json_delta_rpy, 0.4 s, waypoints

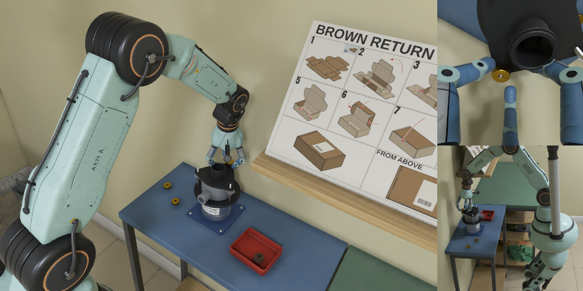R 525 -1 179, 16 10 -98, -11 99 9, 45, tips 0 -30 147, 25 18 146, -26 16 147. Base. Camera -158 -442 834, 66 46 -59, 59 -81 4

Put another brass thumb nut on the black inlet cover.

{"arm": {"position": {"x": -8.9, "y": 25.2, "z": 27.9}, "rotation": {"roll": -0.4, "pitch": 1.0, "yaw": -4.2}, "thumb": {"thumb_x": 0.0, "thumb_y": 0.0, "thumb_z": -0.1}, "index": {"index_x": 1.1, "index_y": -6.9, "index_z": -0.4}, "middle": {"middle_x": -0.7, "middle_y": 0.5, "middle_z": 0.0}}, "base": {"forward": -0.1, "left": -0.1, "turn_left": 0.0}}
